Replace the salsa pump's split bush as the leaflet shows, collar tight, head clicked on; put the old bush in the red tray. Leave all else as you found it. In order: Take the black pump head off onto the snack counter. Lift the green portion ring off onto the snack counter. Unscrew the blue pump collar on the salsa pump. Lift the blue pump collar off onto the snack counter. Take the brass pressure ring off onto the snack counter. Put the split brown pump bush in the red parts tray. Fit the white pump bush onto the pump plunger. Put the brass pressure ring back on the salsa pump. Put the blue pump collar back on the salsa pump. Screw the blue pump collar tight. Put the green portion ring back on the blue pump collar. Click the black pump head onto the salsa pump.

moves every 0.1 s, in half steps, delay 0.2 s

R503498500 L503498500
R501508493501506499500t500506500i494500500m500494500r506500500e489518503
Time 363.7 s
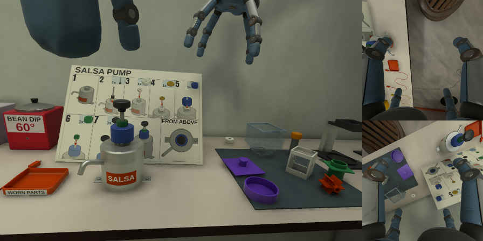C516 R529488386489599496453499588195t500390679i609500679m500609679r391500679e631381415 L469494284499600509579506439195t500610679i610500679m500390679r390500679e480470186

R493526483501512496500t500512500i489500500m500489500r511500500e476538508
R487544472500520494500t500511500i489500500m500489500r511500500e455544502
R483556466501528490500t500508500i489500500m500489500r511500500
R481562461504532490500t500506500i489500500m500489500r511500500
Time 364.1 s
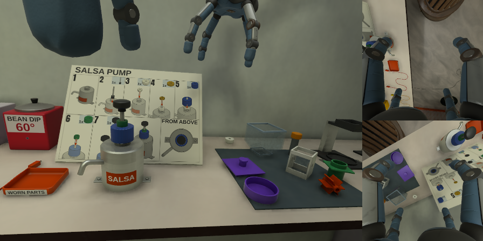C516 R528490384491599496457499590186t500397679i603500679m500603679r397500679e629384416 L469494285499600509579506439195t500610679i610500679m500390679r390500679e479470186

R479562460504532493500t500505500i489500500m500489500r511500500 L503498497
R484550467503526494500t500506500i489500500m500489500r511500500
R492536476501518496500t500507500i489500500m500489500r511500500e455518484
R498520487503510497500t500508500i489500500m500489500r511500500
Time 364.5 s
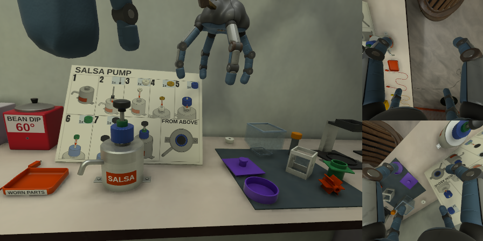C516 R523505376498600499481501598160t500408679i588500679m500588679r412500679e614392413 L469495284499600509579506439195t500610679i610500679m500390679r390500679e480470186

R501506493t500508500i489500500m500489500r511500500
Rt500508500i489500500m500489500r511500500
R503498500t500509500i489500500m500489500r511500500
Rt500509500i488500500m500488500r512500500
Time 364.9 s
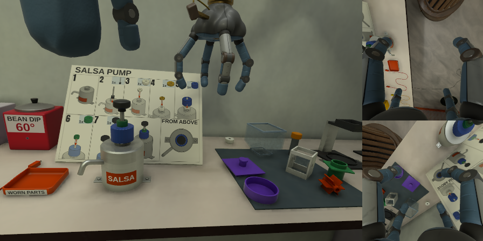C516 R522509373500600500488500599137t500418679i574500679m500574679r426500679e608393410 L469494284499600509579506439195t500610679i610500679m500390679r390500679e480470186

Rt500509500i488500500m500488500r512500500
Rt500510500i488500500m500488500r512500500
R504496498t500511500i487500500m500487500r513500500
Rt500512500i487500500m500487500r513500500
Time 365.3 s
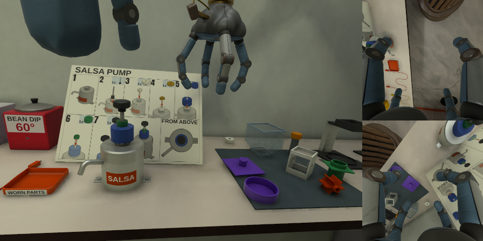C516 R522509373500600500488500599111t500429679i560500679m500560679r440500679e608394411 L469494284499600509579506439195t500610679i610500679m500390679r390500679e480470186

Rt500513500i494500500m500494500r506500500
Rt500513500i494500500m500494500r506500500
Rt500513500
Rt500508497i484500495m500484495r516500495
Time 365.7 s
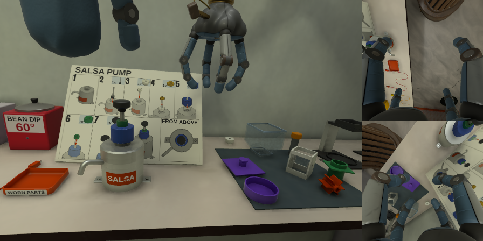C516 R522509373500600500488500599086t500442679i548500679m500548679r452500679e608393411 L469494284499600509579506439195t500610679i610500679m500390679r390500679e480470186

Rt500503500i499500500m500499500r501500500
Rt500501500 B500501500
B502506500
B504515500
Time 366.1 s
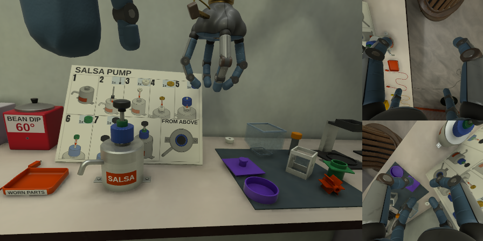C516 R522509373500600500488500599066t500454678i540500678m500540678r460500678e608393411 L469494284499600509579506439195t500610679i610500679m500390679r390500679e480470186

Ri501500500m500501500r499500500 B506525500
B508534500
B511541501
B512546501
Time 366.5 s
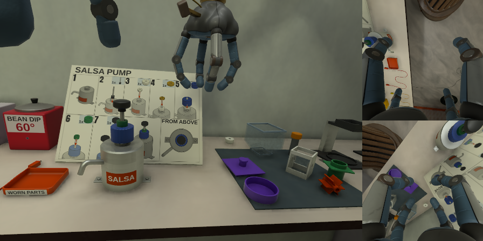C516 R515509372500600500488500599070t500455679i545500679m500545679r455500679e602394409 L462494283499600508579506439195t500610679i610500679m500390679r390500679e474470184

B513549500
R506498500 B513550500
B513549501
B512546501
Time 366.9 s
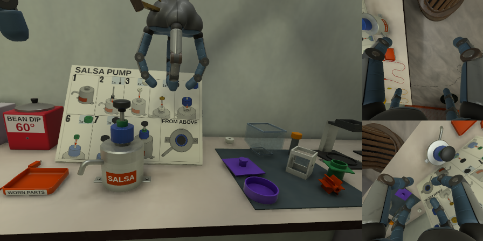C516 R493509366500600500488500599070t500455679i545500679m500545679r455500679e582393404 L440495277499600509579506439195t500610679i610500679m500390679r390500679e454470179

B510542500
B508535500
B507526500
B505517500
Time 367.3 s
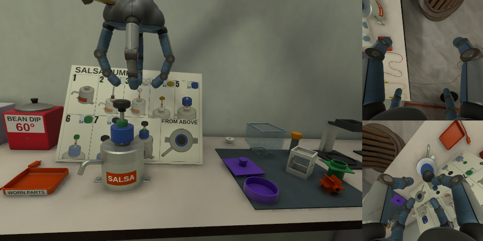C516 R473509361500600500488500599070t500455679i545500679m500545679r455500679e562393399 L421495272499600509579506439195t500610679i610500679m500390679r390500679e434470173

hold
hold
hold
hold
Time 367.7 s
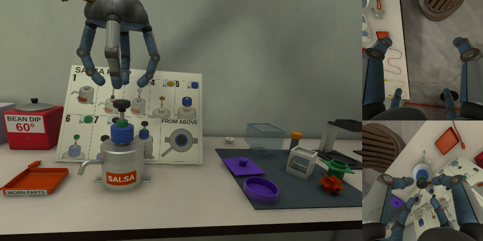C516 R467509359500600500488500599070t500455679i545500679m500545679r455500679e554393397 L414495270499600509579506439195t500610679i610500679m500390679r390500679e425470172

hold
hold
hold
hold
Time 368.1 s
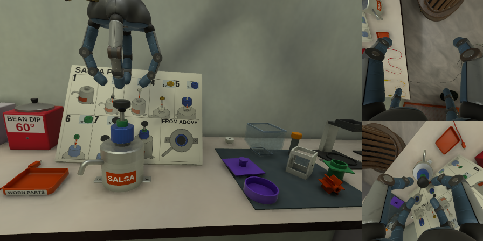C516 R468509359500600500488500599070t500455679i545500679m500545679r455500679e554393397 L415494270499600509579506439195t500610679i610500679m500390679r390500679e426470171

hold
R503500497500514500500
R498502493500530500500
R497502492500534500500
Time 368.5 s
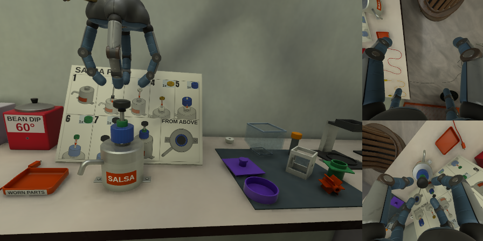C516 R467509359500600500489500599070t500455679i545500679m500545679r455500679e554393397 L415494270499600509579506439195t500610679i610500679m500390679r390500679e426470171

R498504493501534501500e488496492
R500506494501534501500
R501506496500534500500
R503506497500534500500e493500496
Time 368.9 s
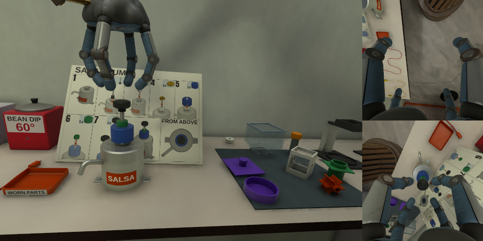C516 R466510358500600501512499599070t500455679i545500679m500545679r455500679e552393396 L415495270499600509579506439195t500610679i610500679m500390679r390500679e426470171

R501506499499534501500
R500506497499534501500
R503508497500534500500e490500493
R503508497501534501500e488496492
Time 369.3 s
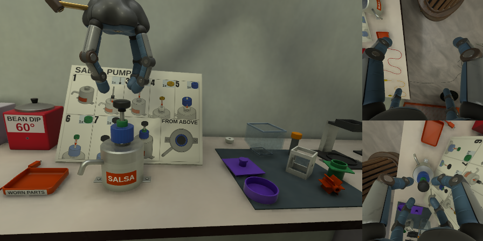C516 R466512358500600500540500591070t500455679i545500679m500545679r455500679e551393395 L415494270499600509579506439195t500610679i610500679m500390679r390500679e426470171

R503508497501534501500e490498493
R501506499500534500500
R503506500500534500500
R503508500500532500500e490498493
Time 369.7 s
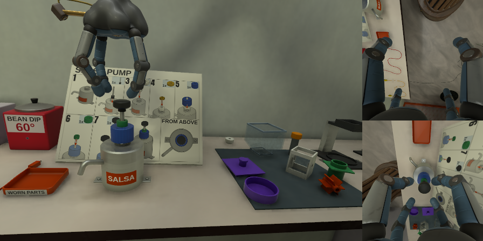C516 R466514357500600500563499578070t500455679i545500679m500545679r455500679e549392394 L415494270499600509579506439195t500610679i610500679m500390679r390500679e426470171

R504508498500530500500e482470478
R503502500501518501500e480466474
R501498499501506501500e488480484
Re494496495
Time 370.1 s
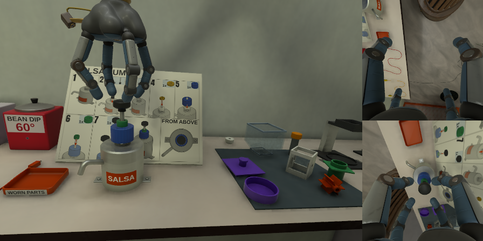C516 R466516357501600500578499562070t500455679i545500679m500545679r455500679e547389391 L415494270499600508579506439195t500610679i610500679m500390679r390500679e426470171

hold
hold
hold
R506506500t500502500i497500500m500497500r503500500
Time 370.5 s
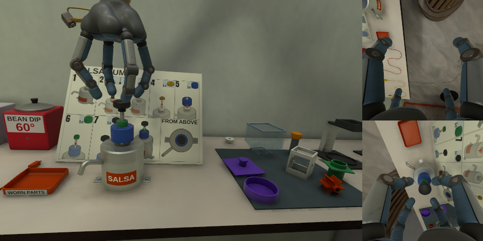C516 R466516357500600501580499560070t500455679i545500679m500545679r455500679e545386389 L415494270499600509579506439195t500610679i610500679m500390679r390500679e426470171

R506512500t500508500i491500500m500491500r509500500e493508499
R504516501t500503500i498500499m500498499r502500499e491508498
R503516503t500508497i487500495m500487495r513500495e491510498
R506516503t500502500i497500500m500497500r503500500e493510499
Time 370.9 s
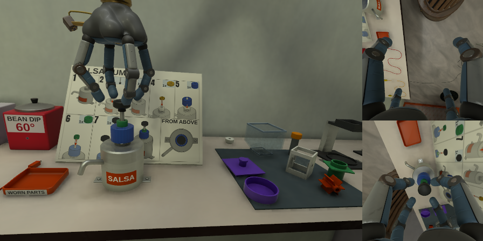C516 R466518357500600501580499560060t500460679i540500679m500540679r460500679e545386389 L415494270499600509579506439195t500610679i610500679m500390679r390500679e426470171

R506514503t500503501i498500501m500498501r502500501e494510500
R504508501500498500500i500500502m500500502r500500502e499514504
R504500498500496500500t500504501i497500501m500497501r503500501e503518508
Rt500505500i496500500m500496500r504500500
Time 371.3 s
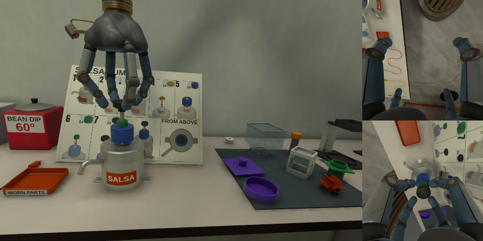C516 R466521358500600501580499560053t500463678i536500678m500536678r464500678e544388389 L415494270499600509579506439195t500610679i610500679m500390679r390500679e426470171

R503498500t500506500i495500500m500495500r505500500
Rt500506500i495500500m500495500r505500500
Rt500505500i495500500m500495500r505500500
Rt500506500i495500500m500495500r505500500
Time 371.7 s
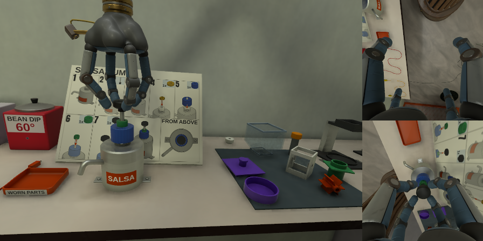C516 R467522358500600501579499561042t500469679i531500679m500531679r469500679e545390390 L415494270499600509579506439195t500610679i610500679m500390679r390500679e426470171

Rt500506500i495500500m500500499r505500500
Rt500502499i497500499m500497499r502500499
Rt500513492i480500489m500479489r519500489
Rt500523485i465500477m500463477r534500477
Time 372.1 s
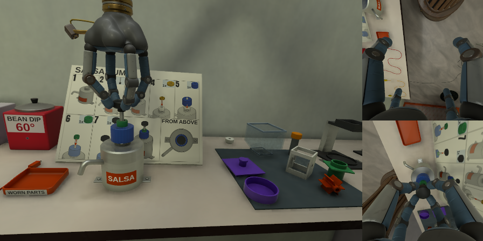C516 R467521358500600501579499561035t500474680i528500680m500529680r472500679e545389390 L415494270499600509579506439195t500610679i610500679m500390679r390500679e426470171

Rt500530480i457500469m500456469r542500470
R504496498t500529481i458500470
R504486498500496500500t500528482e505508507
R504476498500490500500e515508513
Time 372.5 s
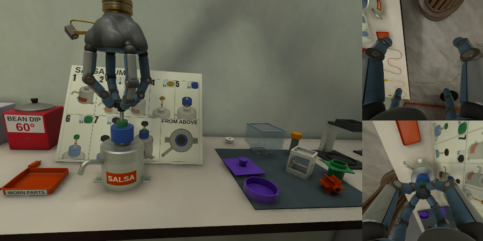C516 R467522358500600501579499561031t500476678i526500678m500527678r475500678e545390390 L415494270499600509579506439195t500610679i610500679m500390679r390500679e426470171

R503470500500488500500m500457471e518512516
R503466500499488501500
R504460498500486500500
R508450497500484500500
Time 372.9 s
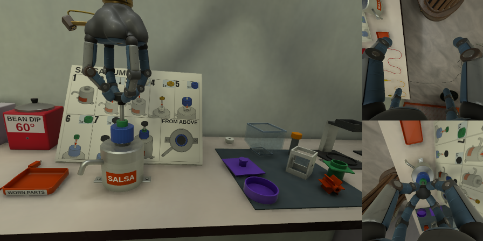C516 R467517358500600501574499567031t500476678i526500678m500527678r475500678e548390392 L415494270499600509579506439195t500610679i610500679m500390679r390500679e426470171

R532464494499480499500
R558482493499476499500e542498522
R577498492500470500500e554514533
R590512490500466500500
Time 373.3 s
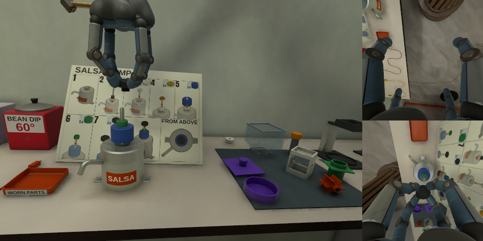C516 R471509357500600500564500577031t500476678i526500678m500527678r475500678e552387394 L415494270499600509579506439195t500610679i610500679m500390679r390500679e426470171

R593516487500466500500e560520532 L503498500
R591516485499466499500e561532534
R590518487499464499500e558524528
R591520488501464499500i458502470m500457470r540499472e551508519
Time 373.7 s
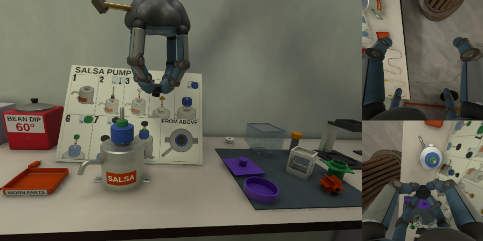C516 R490511355500600501543500590031t500476678i526500678m500527678r475500678e566389401 L415495270499600509579506439195t500610679i610500679m500390679r390500679e426470171

R590526487501466499500e546502515
R584532487499466499500e540508512
R577546489499466499500e529520513
R570558491499466499500e519532512
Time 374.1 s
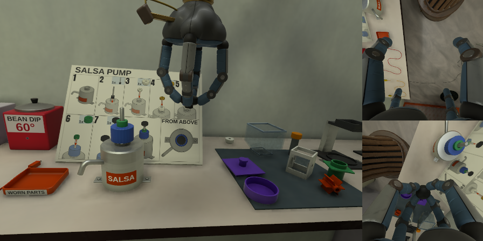C516 R509517352499600501517499599031t500476678i526500678m500527678r475500678e578391405 L415494270499600509579506439195t500610679i610500679m500390679r390500679e426470171

R559568491500464497500e509544514
R549576493501464499500e498552511
R536582492500466500500e489556509
R527586494500466500500e485562508
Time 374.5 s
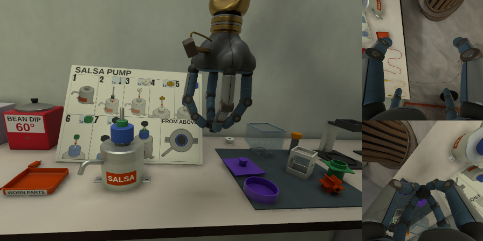C516 R522528350500600500493500600031t500476678i526500678m500527678r475500678e584398408 L415494270499600509579506439195t500610679i610500679m500390679r390500679e426470171

R518588498500466500500
R511588499500468500500e499590507
R507584498500476500500e515602508 Le499500501
R506576500500486500500e526602504
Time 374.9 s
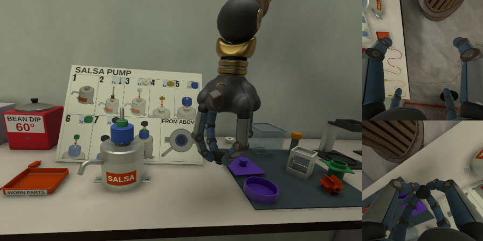C516 R528550349500600500464500593031t500476678i526500678m500527678r475500678e581412410 L415494270499600509579506439195t500610679i610500679m500390679r390500679e426470171

R503556500e521578500
R501538499e507544498
R501518499
hold
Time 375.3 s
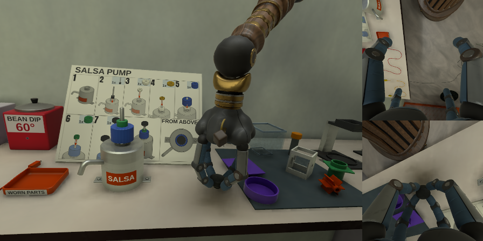C516 R528564349501600500455501589031t500476678i526500678m500527678r475500678e585432411 L415494270499600509579506439195t500610679i610500679m500390679r390500679e426470171

R503498500501500501500
hold
hold
hold
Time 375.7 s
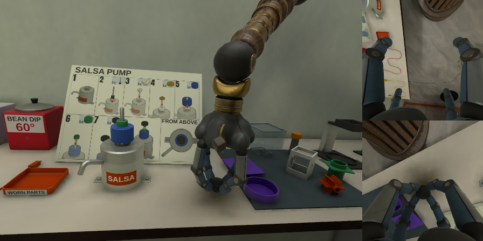C516 R528567349500600501455500590031t500476678i526500678m500527678r475500678e585435411 L415495270499600509579506439195t500610679i610500679m500390679r390500679e426470171

R503502500
R501506499
R501508499
R503508500
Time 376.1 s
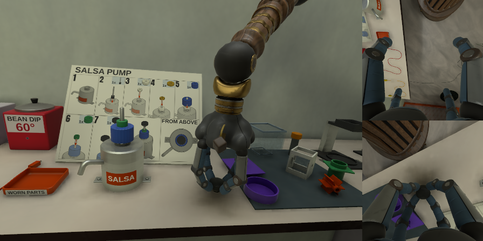C516 R528567349500600501455500590031t500476678i526500678m500527678r475500678e585435411 L415494270499600509579506439195t500610679i610500679m500390679r390500679e426470171

R503508500
R503508500
R501508499r540500472
R501508499
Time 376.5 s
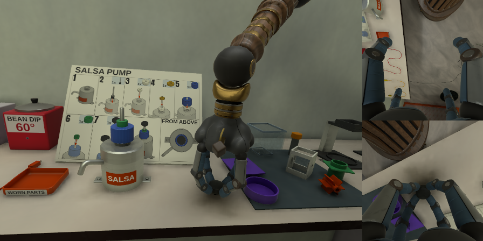C516 R528569349500600501455500590031t500476678i526500678m500527678r475500678e585437410 L415494270499600509579506439195t500610679i610500679m500390679r390500679e426470171

R503498500
R503498500
hold
hold
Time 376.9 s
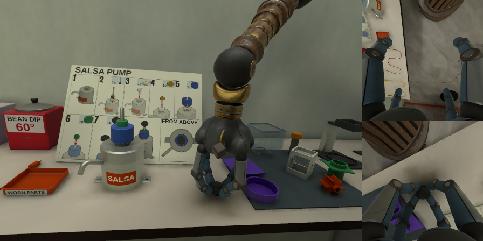C516 R528569349500600501455500590031t500476678i526500678m500527678r475500678e585438410 L415495270499600509579506439195t500610679i610500679m500390679r390500679e426470171

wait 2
Rt500523486i465502477m500464477r533501479
R501498499t500509495i485501493m500485493r514500493
Rt500499500i500500501m500500501r500500501
Rt500499500i501500500m500501500r499500500
R503498500t500499499i501500499m500501499r499500499
Rt500498500i502500499m500501499r499500499
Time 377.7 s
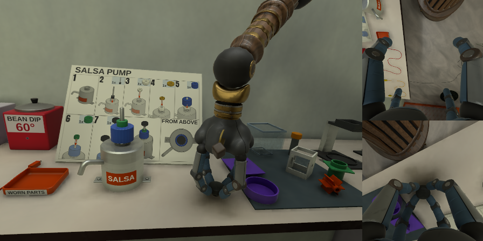C516 R528569349500600501455500590033t500475678i527500679m500528679r473500678e585438410 L415494270499600509579506439195t500610679i610500679m500390679r390500679e426470171

Rt500495499i504500499m500504499r496500499
Rt500491500i508500500m500507500r492500500
Rt500493501i506500501r493500501
R503496500m500503501r496500501
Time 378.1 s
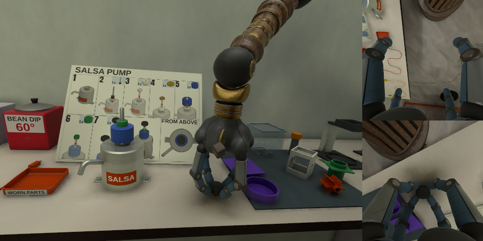C516 R528569349500600501455500590038t500473678i529500678m500530678r471500678e585437410 L415494270499600509579506439195t500610679i610500679m500390679r390500679e426470171

R503482500500502500500
R501462499500506500500t500502500i497500500m500498500r502500500
R501438499500510500500t500505500i495500500m500495500r504500500e512456508
R500418500500514500500i495500500m500495500e512438508
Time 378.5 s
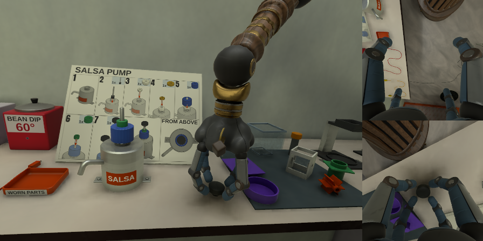C516 R528569349500600501456500590052t500465679i536500679m500537679r465500678e586436410 L415494270499600509579506439195t500610679i610500679m500390679r390500679e426470171

R494404500500516500500t500505500i495500500m500495500r504500500e513432506
R486396501500518500500t500504500i496500500m500495500r504500500e513430504
R473396503500520500500t500502499i496500498m500496498r503500499e503428500
R461402505500518500500t500509496i485500493m500485493r514500494e487430494
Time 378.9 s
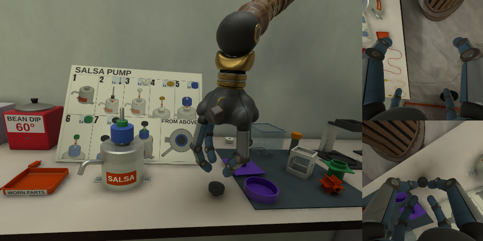C516 R527551349500600501465499594042t500470679i531500679m500532679r469500678e589425412 L415495270499600509579506439195t500610679i610500679m500390679r390500679e426470171

R442414507500518500500t500501500i498500500m500498500r501500500
R424426510500518500500t500505498i492500497m500492497r508500497
R409446512499518499500t500509496i488500494m500488494r512500494e448478489
R399464514500518500500t500497502i506500503m500505503r496500503e437492486
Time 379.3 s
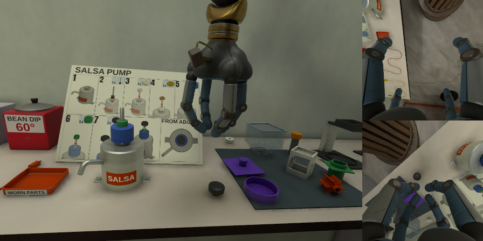C516 R518530351500600501479499598025t500477676i521500675m500521675r477500676e587410411 L415494270499600509579506439195t500610679i610500679m500390679r390500679e426470171

R396474514500518500500i510500505e430502482
R397478512500518500500e433508482
R397480512500518503500t500497501e431510478
R402482514500518503500r499500500e437506478
